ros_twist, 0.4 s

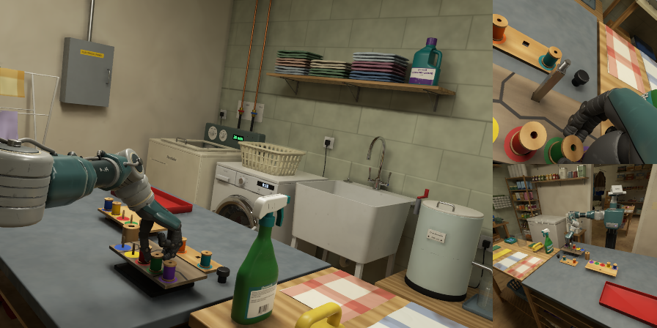R 497 -335 85, 0 0 -100, 96 -27 0, 22, tips 15 27 125, 24 64 125, 6 65 126, -10 40 66, -22 39 60. Base. Camera -45 -1072 454, 72 68 -15, 69 -71 15

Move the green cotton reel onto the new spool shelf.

twist: {linear: {x: 0.001, y: -0.001, z: 0.016}, angular: {x: 0.00, y: 0.00, z: 0.00}}
gripper: {position: 0.007}
thumb: {thumb_x: 0.003, thumb_y: 0.017, thumb_z: -0.004}
index: {index_x: -0.002, index_y: -0.004, index_z: -0.002}
middle: {middle_x: -0.001, middle_y: -0.007, middle_z: -0.005}
ring: {ring_x: 0.000, ring_y: 0.000, ring_z: -0.010}
little: {little_x: 0.003, little_y: 0.001, little_z: -0.010}
cmd_vel: {linear: {x: 0.000, y: 0.000}, angular: {z: 0.000}}
